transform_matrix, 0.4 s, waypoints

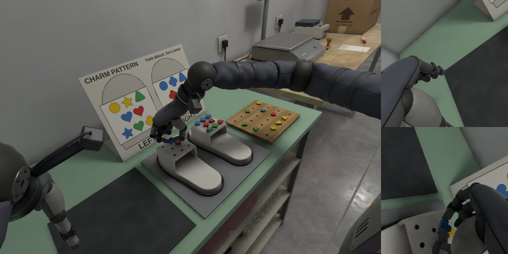R 579 56 99, 2 1 -100, 69 72 2, 7, tips 18 31 106, 18 61 108, 6 44 67, -10 41 60, -22 41 54. L 482 356 174, 0 0 -100, -100 -2 0, 96, tips 15 12 123, 21 -103 125, 4 -106 126, -13 -107 121, -28 -104 102. Camera 158 303 491, 64 -50 -58, -67 -74 -10
right matrix: -0.723 0.691 0.017 0.579 0.691 0.722 0.015 0.056 -0.002 0.022 -1.000 0.099; gripper: 0.007; thumb: 0.018 0.031 0.106; index: 0.018 0.061 0.108; middle: 0.006 0.044 0.067; ring: -0.010 0.041 0.060; little: -0.022 0.041 0.054
left matrix: 0.016 -1.000 -0.002 0.482 -1.000 -0.016 -0.002 0.356 0.002 0.002 -1.000 0.174; gripper: 0.096; thumb: 0.015 0.012 0.123; index: 0.021 -0.103 0.125; middle: 0.004 -0.106 0.126; ring: -0.013 -0.107 0.121; little: -0.028 -0.104 0.102

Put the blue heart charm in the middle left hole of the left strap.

right matrix: -0.722 0.691 0.016 0.580 0.692 0.722 0.014 0.055 -0.002 0.021 -1.000 0.081; gripper: 0.005; thumb: 0.018 0.031 0.105; index: 0.018 0.058 0.106; ring: -0.010 0.042 0.060; little: -0.020 0.040 0.055
left matrix: 0.016 -1.000 -0.001 0.482 -1.000 -0.016 -0.002 0.356 0.002 0.002 -1.000 0.175; index: 0.021 -0.105 0.125; middle: 0.004 -0.107 0.126
